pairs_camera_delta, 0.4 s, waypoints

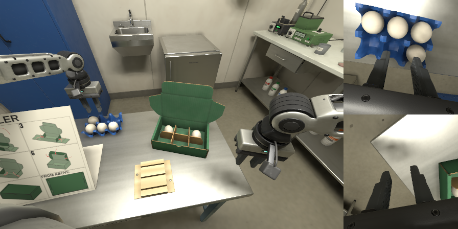R 221 140 410, 1 68 73, -98 -14 14, 30. L -339 -23 602, 0 74 67, -99 7 -8, 34. Base. Head 16 45. Camera 531, 0 -71 -71

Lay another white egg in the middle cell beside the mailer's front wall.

R: position x=+0 y=+0 z=+0 | L: position x=-3 y=+0 z=+2 rotation rx=-0.9 ry=+0.4 rz=-0.2 grip=+20
